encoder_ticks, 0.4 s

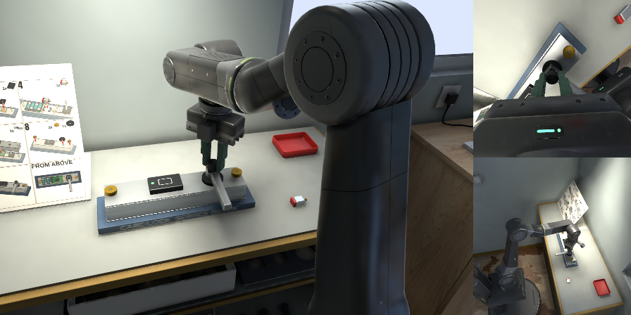R joints -15 29 74 0 77 62, 564 71 119, 0 0 -100, -73 -69 0, 25. Torso joints 333. Base. Camera -51 255 587, 76 -29 -58, -31 -95 7
1873,2376,2894,2051,2921,2751,25,333,0,0,2048

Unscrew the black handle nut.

1872,2374,2898,2050,2920,2130,0,333,0,0,2048
